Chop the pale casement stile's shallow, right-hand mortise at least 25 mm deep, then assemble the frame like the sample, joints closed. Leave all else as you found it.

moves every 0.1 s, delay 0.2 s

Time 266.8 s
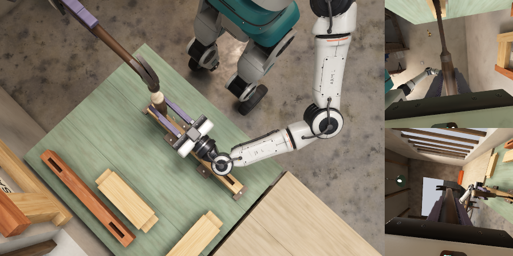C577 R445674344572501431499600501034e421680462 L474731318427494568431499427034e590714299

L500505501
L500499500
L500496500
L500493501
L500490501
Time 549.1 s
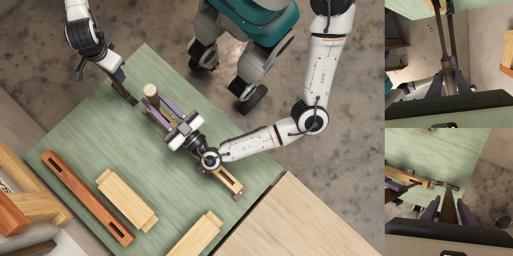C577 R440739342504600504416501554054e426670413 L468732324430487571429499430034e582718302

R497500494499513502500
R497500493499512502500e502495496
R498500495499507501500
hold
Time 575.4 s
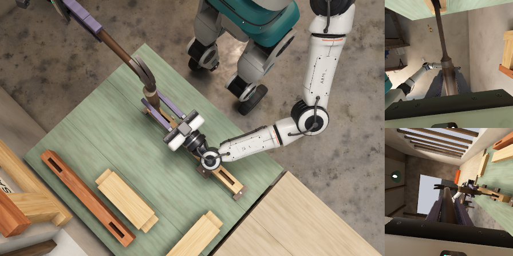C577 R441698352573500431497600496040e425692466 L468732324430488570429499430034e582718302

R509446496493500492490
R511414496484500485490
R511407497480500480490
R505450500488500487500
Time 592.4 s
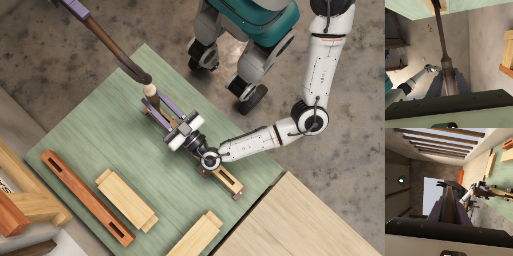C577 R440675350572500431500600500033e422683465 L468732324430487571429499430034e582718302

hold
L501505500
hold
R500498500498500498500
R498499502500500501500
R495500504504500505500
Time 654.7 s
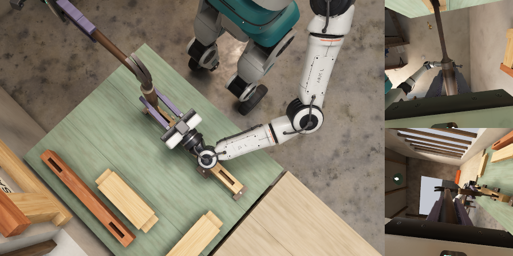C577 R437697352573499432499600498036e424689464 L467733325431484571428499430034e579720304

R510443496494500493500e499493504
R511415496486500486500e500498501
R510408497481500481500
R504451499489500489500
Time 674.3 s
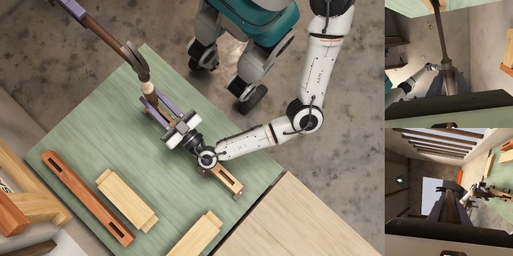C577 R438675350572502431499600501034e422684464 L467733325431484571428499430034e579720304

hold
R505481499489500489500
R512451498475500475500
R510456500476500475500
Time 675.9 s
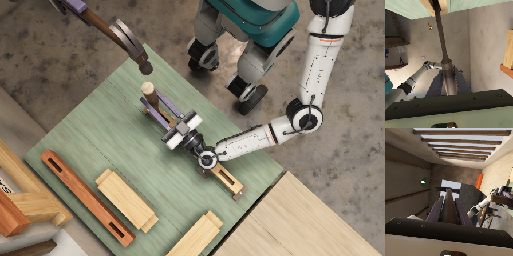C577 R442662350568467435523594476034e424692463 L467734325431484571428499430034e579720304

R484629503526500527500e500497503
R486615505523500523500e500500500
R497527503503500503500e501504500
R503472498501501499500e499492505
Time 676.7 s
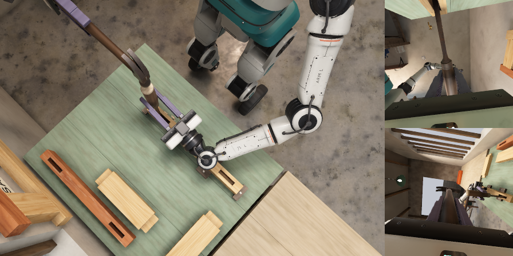C577 R438679350572503431498600502034e423687464 L467734325431484571428499430034e579720304

hold
R501495499496500496500 L501506500
R501496499496500496500
R500497500496500496500
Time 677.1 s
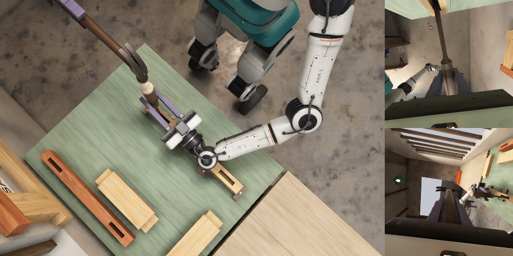C577 R438675350572504431497600502034e422684463 L467734325431484571428500430034e579720304

R499497500497500496500
L501505500
hold
hold
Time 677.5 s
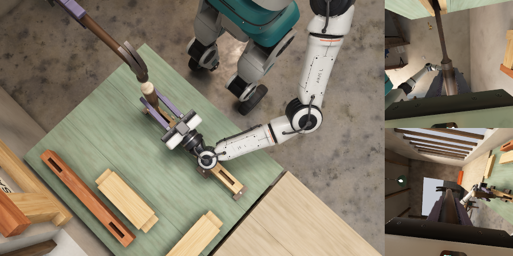C577 R438675350572501431499600501034e422684464 L467734325431484571428499430034e579720304

R500498499497500497500 L500496500
L500492500
L501488501
R501497501 L501489501500500501500
R501497501 L501492500503501503500
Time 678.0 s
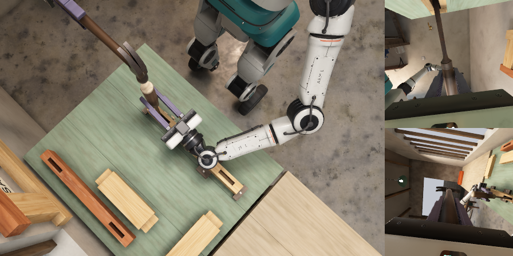C577 R438675350572501431500600500034e422685463 L467733325431485571428500430034e580720303

L501496499505501505500
L501500499504500504500
L500502500502500502500
L500502501
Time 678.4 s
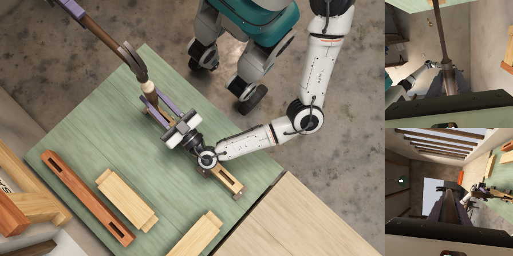C577 R438675350572501431500600500034e422685464 L467730325432480571428499431034e579720304

hold
hold
hold
hold
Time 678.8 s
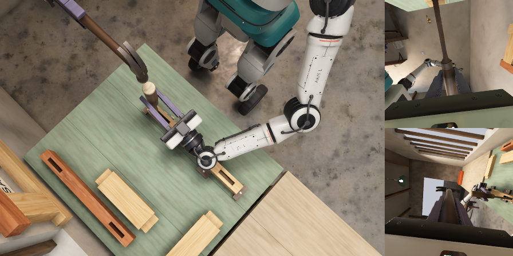C577 R438675350572501431500600500034e422685464 L467731325433477570428499431034e578721305

L500502500
L500504501
L500504501
L500506501
L500507501
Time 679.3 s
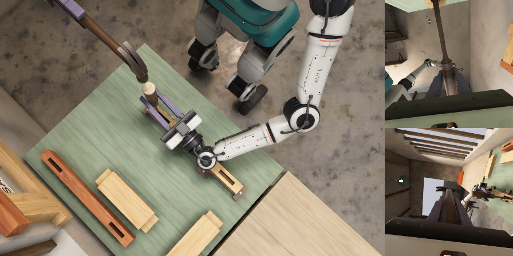C577 R438675350572501431500600500034e422685464 L467731325433477570428499431034e578721305

hold
hold
R515462495484500484500
R526435492474500474500
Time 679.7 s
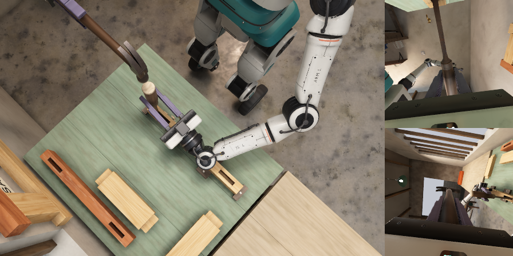C577 R438675350572501431500600500034e422685464 L467731325433476570428499431034e577722305

R517464497 L501506500
R500523501502499502500
R484595505520500521500
R477634510528500529500
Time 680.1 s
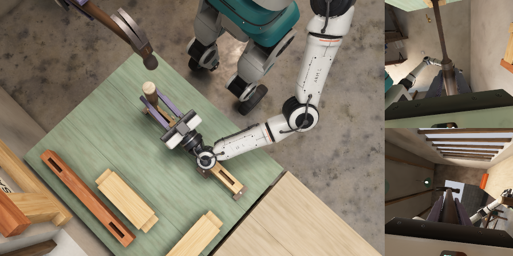C577 R445661348569472434520596480034e424692463 L467731325433476570428499431034e577722306

R487577508515500514500
R501500500500500498500e499495502
R508466495497500495500e497488502
R511445495492500492500e498493500
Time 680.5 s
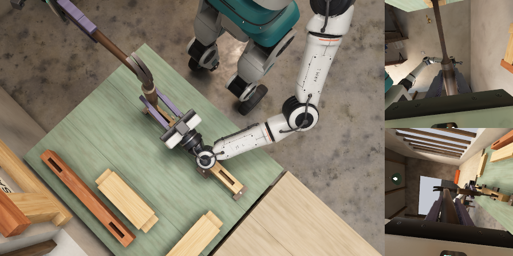C577 R439694351572501431498600499035e424691464 L467731326433477571428499431034e577722305

R513415495485500485500e500500498
R513408495482500481500e500506492 L501505500
R506451497489500489500e500505494
R496518501502500502500e501502502
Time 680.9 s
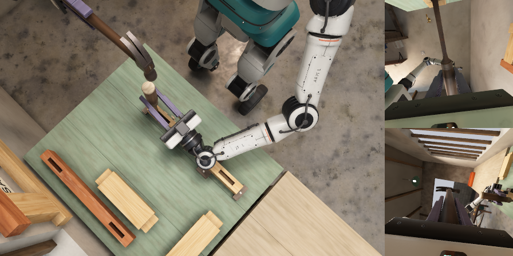C577 R445662348570475433517597482034e424689463 L467731325433476570428499431034e577722306

R484596505519500519500 L500506500
R477635510527500528500
R487578507515500514500
R501499500501500499500
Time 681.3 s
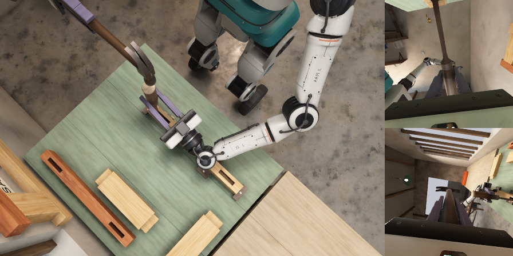C577 R441687350572503431497600502034e423688464 L467731325433476570428499431034e577722305

R504451495501500499500
R503428494501500500500
R501441497
R501479500499500498500
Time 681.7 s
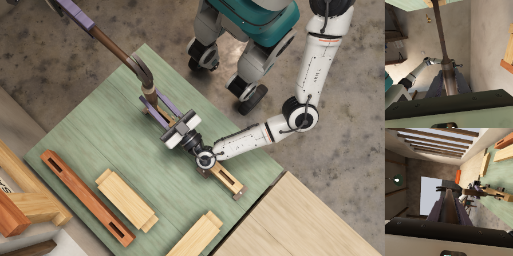C577 R440682349573503431498600502034e423689464 L467731325433476570428499431034e577722305

R499496500
hold
hold
hold
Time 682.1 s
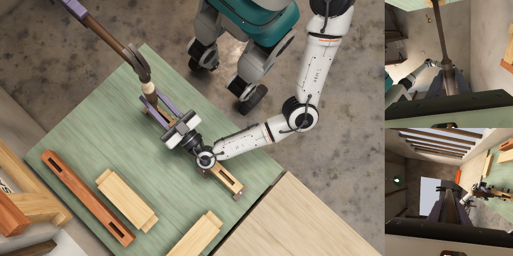C577 R440673349572505431497600503034e422683463 L467731325433476570428499431034e577722305

R511466497482500482500
R519443497471500471500e506527499
R511470500e504516500
R498525502502500502500e501502503 L501505499
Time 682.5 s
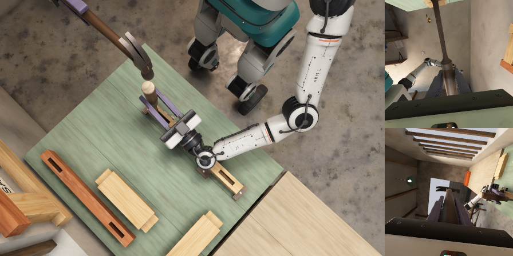C577 R443663349571482432513598487034e423686463 L467731325433476570428499431034e577722305

R485595505520500521500e500495507
R478634509527500528500e500496504
R487577507515500514500e501502501
R502500501500500498500e501502502 L501506499
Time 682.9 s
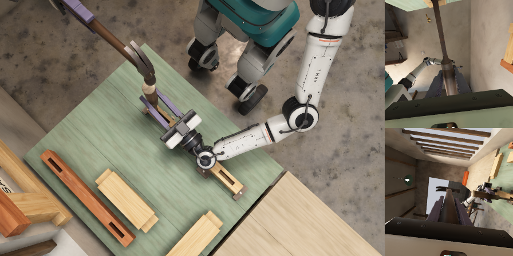C577 R440688350572502431498600501034e424688465 L467731325433476570428499431034e577722305

R508466496497500495500e500497503
R510447495495500494500e499496501
R513415494486500486500e499499497
R514407495481500480500e500505493
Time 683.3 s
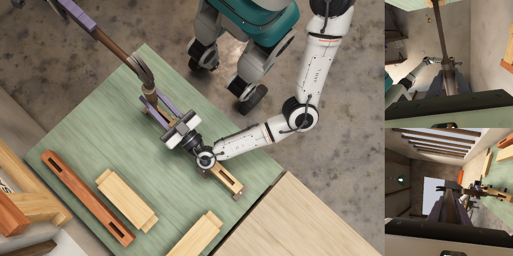C577 R441686350572496431503600497034e424690465 L467731325433476570428499431034e577722305

R506450498488500488500
R496518502502500502500
R484597504519500520500
R477635508528500529500
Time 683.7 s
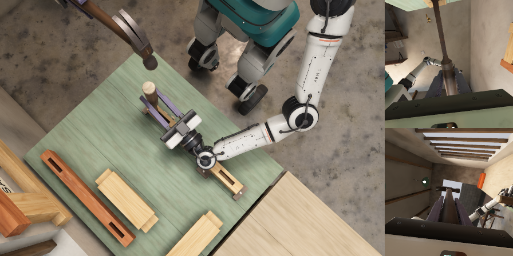C577 R445661349570475433517597482034e424690463 L467731325433476570428499431034e577722306

R487578507515500514500
R501501501501500499500
R504451495501500499500e495481500 L501507499
R503429494502500500500
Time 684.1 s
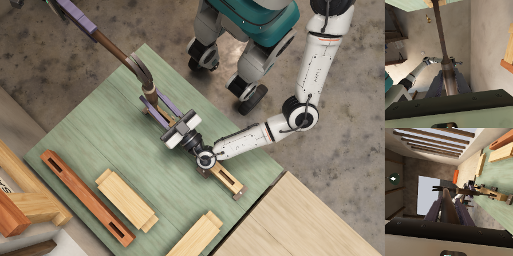C577 R439692351572502431498600500034e424691464 L467731326433477571428499431034e577722305

R501440497
R501478499
hold
hold
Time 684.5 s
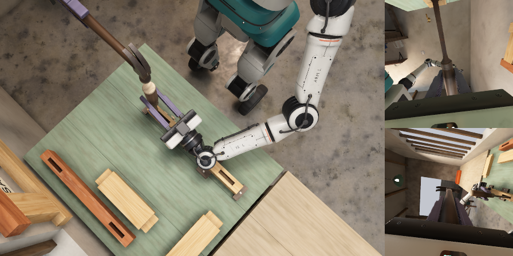C577 R440673350572506431496600504034e422683463 L467731325433476570428498431034e577722306

R513464497482500482500
R521441495471500471500
R511470499
R497526501502500501500
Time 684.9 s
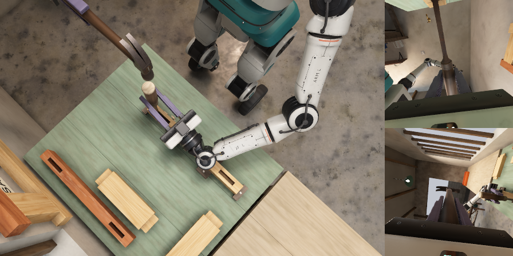C577 R444663348571484432511599488034e423685464 L467731325433476570428499431034e577722305

R484595505520500521500
R477633510527500528500
R487577507514500513500
R502502500500500498500e500497502 L501506499
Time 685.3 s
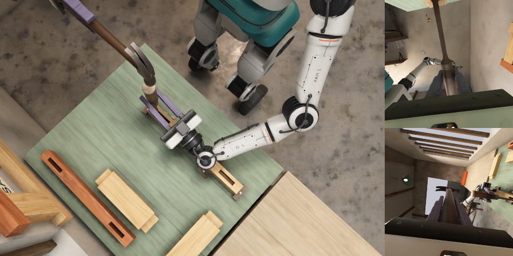C577 R439692350572507431494600503036e424689464 L467731325433476570428499431035e577722306

R509466496497500495500e498490503
R511446495493500492500e498493501 L501507499
R513415494484500485500e499500496
R513407494480500480500e500507491
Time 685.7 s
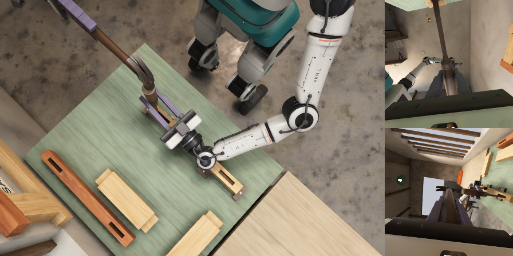C577 R442682350572494431504600495034e424689465 L467731325433476570428499431034e577722305

R507452498489500488500e500505494 L500506500
R496519502503500502500e500500502
R483596505519500520500e500496506 L500507500
R476634509527500528500e500497503
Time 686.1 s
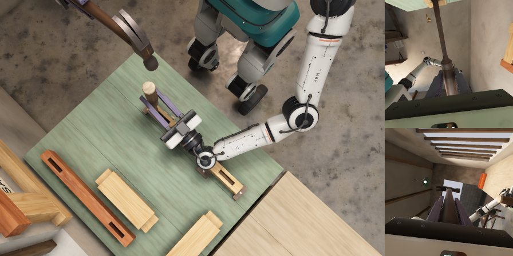C577 R445665349570478432515598485034e424689464 L467731325433476570428499431034e577722305

R486578507515500514500e501502501
R501500501501500498500e501501502 L501506499
R505452495500500498500e496485500
R503428494501500499500e493477495
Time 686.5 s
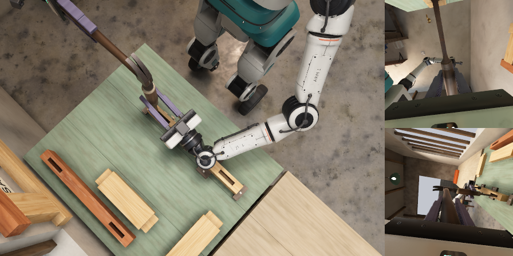C577 R439694351572503431497600501037e424690464 L467731325433476570428499431034e577722306

R502441497e495482495
R501478500e499495499
R499496500498500498500e500502499
Re501505500
